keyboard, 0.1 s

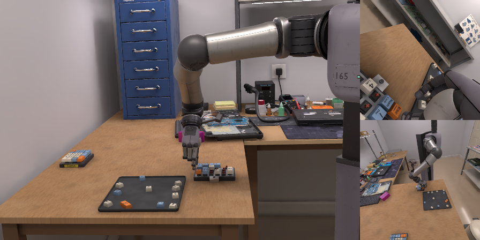R 25 408 1240, 0 100 0, -17 0 -98, 18, tips 13 17 104, 13 59 105, 5 37 59, -8 34 53. Base. Camera 464, -1 21 98, 100 5 0

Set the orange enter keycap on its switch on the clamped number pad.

> a21 s20 e5 index -1 -1 0 middle 0 0 1
